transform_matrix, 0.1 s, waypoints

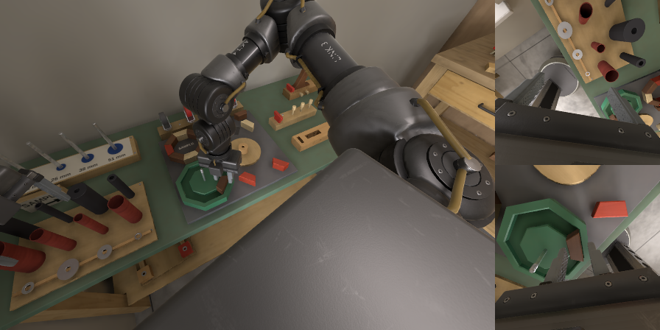R 401 -191 944, 0 0 -100, -80 -61 0, 36. L 440 180 1110, 0 0 -100, 61 -80 0, 110. Camera 106 -45 1463, 45 -37 -82, -64 -77 0
right matrix: 0.607 -0.795 0.003 0.401 -0.795 -0.607 0.001 -0.191 0.001 -0.003 -1.000 0.944; gripper: 0.036
left matrix: 0.795 0.606 0.003 0.440 0.606 -0.795 0.001 0.180 0.003 0.000 -1.000 1.110; gripper: 0.110

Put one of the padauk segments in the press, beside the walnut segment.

right matrix: 0.920 -0.392 0.003 0.381 -0.392 -0.920 0.003 -0.267 0.001 -0.004 -1.000 0.950
left matrix: 0.800 0.600 -0.001 0.439 0.600 -0.800 -0.001 0.180 -0.002 0.000 -1.000 1.110
